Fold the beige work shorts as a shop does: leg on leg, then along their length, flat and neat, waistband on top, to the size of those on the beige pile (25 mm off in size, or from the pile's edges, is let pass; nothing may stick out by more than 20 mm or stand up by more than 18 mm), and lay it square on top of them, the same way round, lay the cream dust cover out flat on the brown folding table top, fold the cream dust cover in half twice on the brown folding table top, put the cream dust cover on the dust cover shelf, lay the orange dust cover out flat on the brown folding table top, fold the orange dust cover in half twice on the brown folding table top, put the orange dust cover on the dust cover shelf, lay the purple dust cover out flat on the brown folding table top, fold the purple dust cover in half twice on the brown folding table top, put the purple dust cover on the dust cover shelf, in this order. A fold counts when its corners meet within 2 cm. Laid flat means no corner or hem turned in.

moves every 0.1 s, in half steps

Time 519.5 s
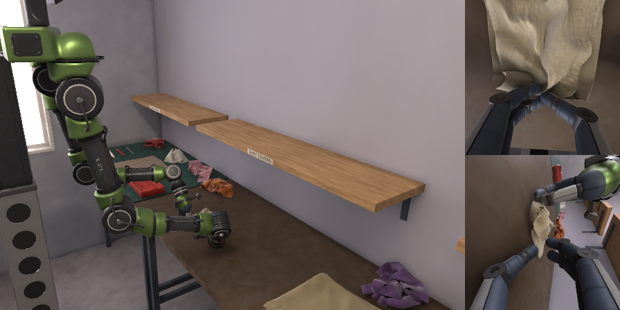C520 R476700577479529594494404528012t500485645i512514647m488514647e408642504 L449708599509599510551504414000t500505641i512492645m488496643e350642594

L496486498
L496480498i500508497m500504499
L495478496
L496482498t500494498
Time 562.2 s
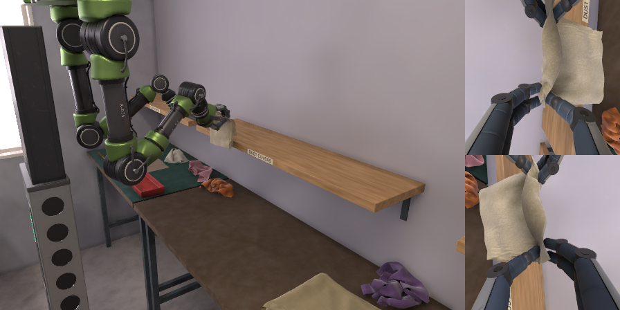C520 R490591606557526578523404515002t500491644i512509645m488510646e415606511 L472590633594526521477596485000t500507644i512491647m488493646e355606602

hold
hold
R498500501
hold
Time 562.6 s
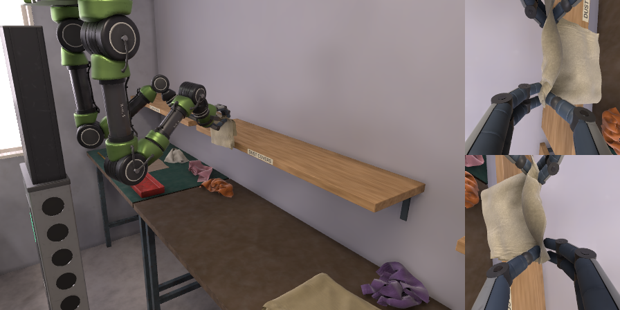C520 R490591606557526578523404515002t500491644i512509645m488510646e415606511 L472591634594526521477596485000t500507644i512491647m488493646e355606602

hold
hold
hold
hold
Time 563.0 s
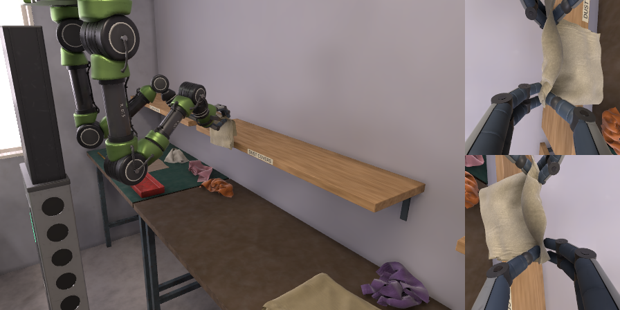C520 R490591607557526578523404515002t500491644i512509645m488510646e415606511 L472591633594526521477596485000t500507644i512491647m488493646e355606602

hold
hold
hold
R508506504498500501500 L508506504500500503500
R517512510498500504500 L517514510498500504500
